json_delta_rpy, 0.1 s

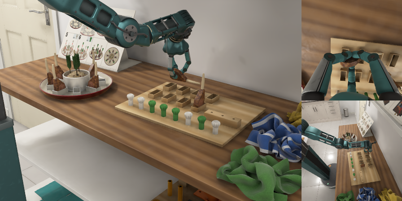R 688 -6 943, 21 2 -98, -34 -94 -9, 12, tips 0 -8 150, 7 4 150, -22 13 153. Base. Camera -402 -833 1415, 68 61 -40, 66 -75 -1

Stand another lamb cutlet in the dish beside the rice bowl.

{"arm": {"position": {"x": -4.3, "y": 0.7, "z": 6.4}, "rotation": {"roll": 0.1, "pitch": 0.4, "yaw": 3.9}, "grip": 0.00}}
